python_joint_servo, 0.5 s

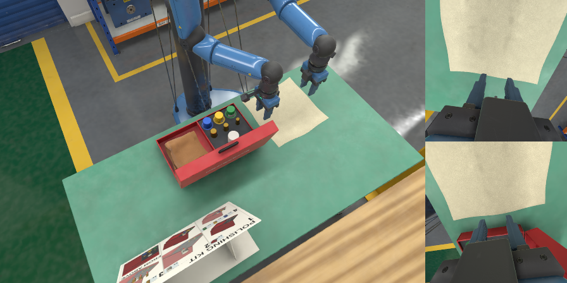R joints -3 -3 99 0 -97 -64, 419 -195 899, 0 0 -100, 92 -39 0, 40. L joints -26 19 72 0 -91 -87, 503 9 901, 0 0 -100, -92 39 0, 40. Torso joints 821. Base. Camera 679 -813 1843, -32 37 -88, 80 60 -4
right.servo_j([-0.057, -0.044, 1.737, 0.002, -1.695, -1.111])
right.gripper.move(0.040)
left.servo_j([-0.455, 0.334, 1.259, 0.000, -1.593, -1.519])
left.gripper.move(0.040)
torso.move(0.821)
base.move(0.000, 0.000, 0.000)

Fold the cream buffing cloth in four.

right.servo_j([-0.055, 0.014, 1.498, 0.001, -1.513, -1.122])
left.servo_j([-0.442, 0.421, 0.945, -0.001, -1.364, -1.525])
